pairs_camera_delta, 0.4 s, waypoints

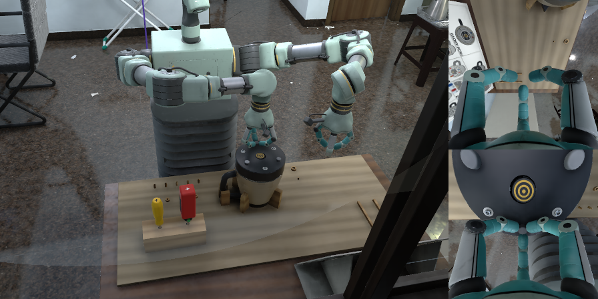R 107 -18 1321, -3 76 65, -94 -24 24, 15, tips 0 -17 132, 12 7 132, -14 8 132. L 322 -1 1202, -3 76 65, -65 -51 57, 22, tips 0 19 132, 16 -10 132, -16 -9 132. Base. Camera 1046, 3 -76 -65

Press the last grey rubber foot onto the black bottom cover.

R: position x=-27 y=-42 z=-29 grip=+6 thumb thumb_x=+0 thumb_y=-3 thumb_z=+0 index index_x=+4 index_y=+2 index_z=+0 middle middle_x=-1 middle_y=+1 middle_z=+0 | L: position x=+0 y=+0 z=+0 grip=-1 thumb thumb_x=+0 thumb_y=-1 thumb_z=+0 index index_x=-1 index_y=+0 index_z=+0 middle middle_x=+0 middle_y=+0 middle_z=+0 | base forward=+0 left=+0 turn_left=+0.0
